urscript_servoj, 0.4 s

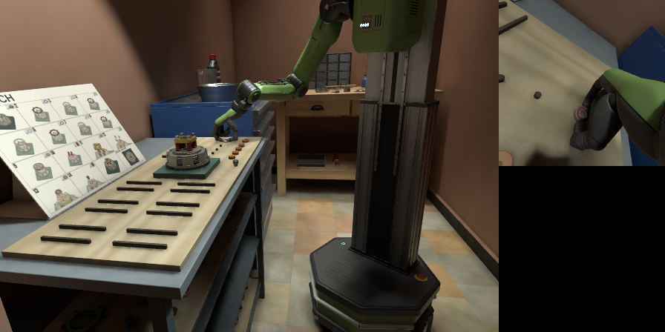R joints -5 34 103 -81 68, 424 -426 829, 0 0 -100, 50 -87 0, 14, tips 17 25 107, 17 65 108, 6 43 74, -10 40 66. Torso joints 761. Base. Camera 1144 554 1121, -62 -72 -31, -75 66 -5
servoj([-0.0860, 0.5973, 1.7895, -1.4193, 1.1915])
rq_move(218)
set_thumb([0.017, 0.025, 0.107])
set_index([0.017, 0.065, 0.108])
set_middle([0.006, 0.043, 0.074])
set_ring([-0.010, 0.040, 0.066])
set_torso([0.761])
set_base([0.000, 0.000, 0.0000])

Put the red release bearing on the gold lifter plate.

rq_move(255)
set_thumb([0.017, 0.035, 0.104])
set_index([0.019, 0.057, 0.105])
set_middle([0.006, 0.043, 0.069])
set_ring([-0.010, 0.040, 0.061])
set_base([0.000, 0.000, 0.0001])
